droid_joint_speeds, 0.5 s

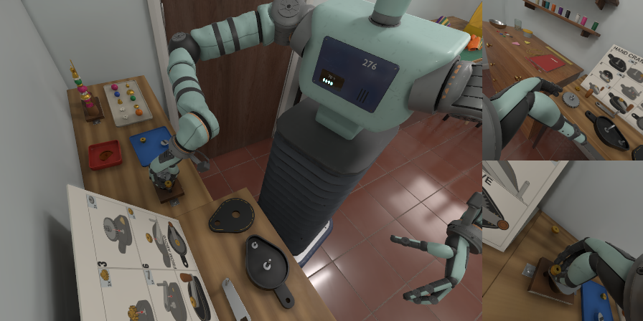R joints 65 50 -69 103 71 -108 134, 533 -195 60, 0 0 -100, 85 -53 0, 9, tips 4 27 103, 21 50 105, 5 48 104. L joints -51 83 19 144 1 -31 173, 340 322 154, 54 -71 -45, -72 -67 19, 81, tips 13 10 103, 18 -89 104, 3 -89 105. Torso joints 274. Base. Camera 682 184 601, -50 -42 -76, -71 70 8

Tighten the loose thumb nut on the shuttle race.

[0.00, 0.00, 0.00, 0.00, 0.00, 0.00, 0.00, 0.65, 0.013, -0.023, 0.001, 0.000, 0.017, -0.001, 0.002, 0.021, 0.003, 0.00, 0.00, 0.00, 0.00, 0.00, 0.00, 0.00, 0.00, 0.000, 0.000, 0.000, 0.000, 0.000, 0.000, 0.000, 0.000, 0.000, 0.000, 0.000, 0.000, 0.000]
